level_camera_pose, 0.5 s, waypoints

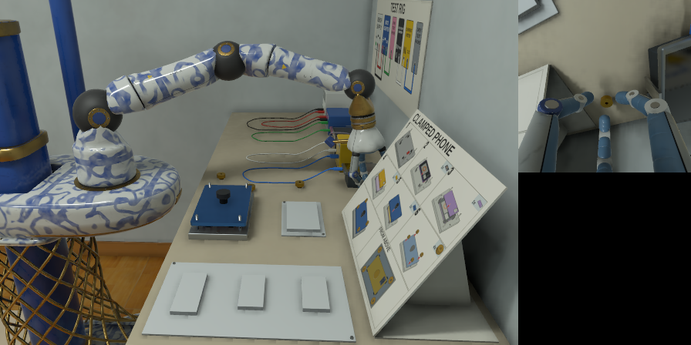R 280 449 1010, 18 98 -6, 80 -10 59, 38, tips 0 -27 146, 23 13 147, -23 14 147. Base. Camera 505, 0 38 92, 100 1 0
R570612503518598494580490559038t500500500i500500500m500500500 B500500500

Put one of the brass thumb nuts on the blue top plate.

R578617502519598495580487559038t500500501
